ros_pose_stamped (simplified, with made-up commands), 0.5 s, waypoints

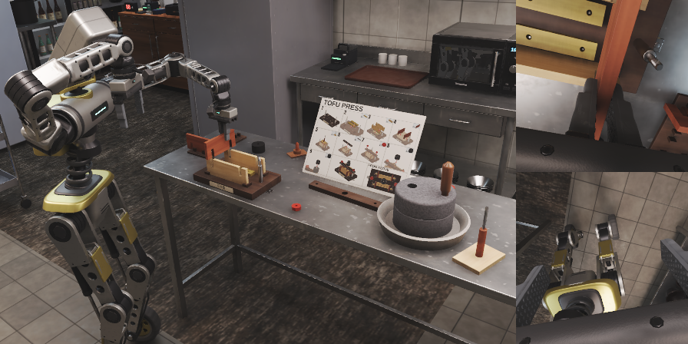R 302 -157 1261, 0 0 -100, 0 -100 0, 110. L 449 290 1011, 0 0 -100, -88 47 0, 11. Base. Camera 961 -1462 1760, -19 87 -45, 98 19 -6
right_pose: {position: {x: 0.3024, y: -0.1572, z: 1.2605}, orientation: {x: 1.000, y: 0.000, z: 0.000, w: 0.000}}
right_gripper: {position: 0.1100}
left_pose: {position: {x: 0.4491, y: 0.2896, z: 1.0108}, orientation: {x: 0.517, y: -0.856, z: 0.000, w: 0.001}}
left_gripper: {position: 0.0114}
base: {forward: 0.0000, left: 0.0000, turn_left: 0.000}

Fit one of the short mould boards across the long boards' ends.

left_pose: {position: {x: 0.4491, y: 0.2899, z: 0.9980}, orientation: {x: 0.517, y: -0.856, z: 0.001, w: 0.001}}
left_gripper: {position: 0.0004}
